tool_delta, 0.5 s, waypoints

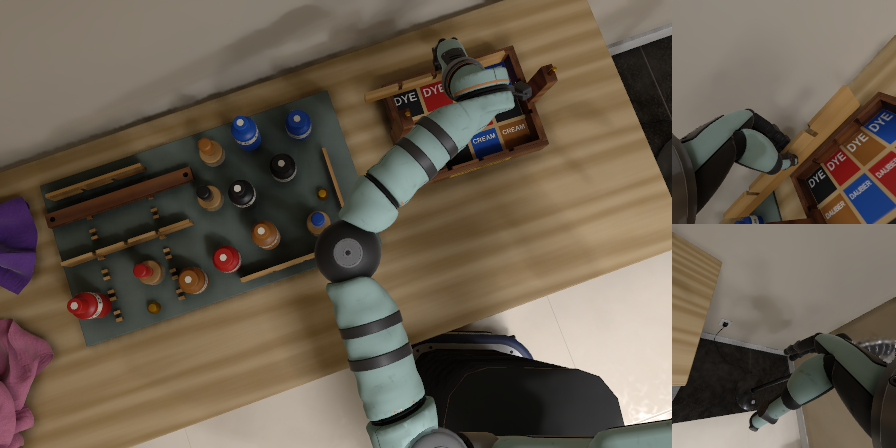R 763 926 93, 0 100 0, 31 0 95, 81, tips 13 -10 103, 18 89 104, 3 90 105. L 186 1007 382, -1 100 2, 29 2 -96, 2, tips 12 -32 104, 17 -46 105, 4 -46 105. Base. Camera 1978, 0 99 12, 100 0 0

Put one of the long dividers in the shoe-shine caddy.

R499500500 L566522547500500501498t500490497i500506497m499504498 B500500500
